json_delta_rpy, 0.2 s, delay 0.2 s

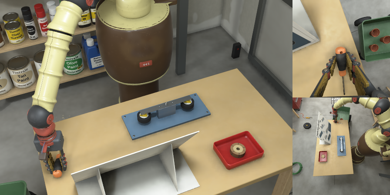R 607 -469 22, 1 0 -100, -25 -97 0, 32. Base. Camera 1492 -328 1166, -70 17 -70, 28 96 -4

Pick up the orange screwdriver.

{"arm": {"position": {"x": -3.0, "y": 4.7, "z": 9.0}, "rotation": {"roll": 0.2, "pitch": 0.2, "yaw": 1.0}, "grip": 0.20}}
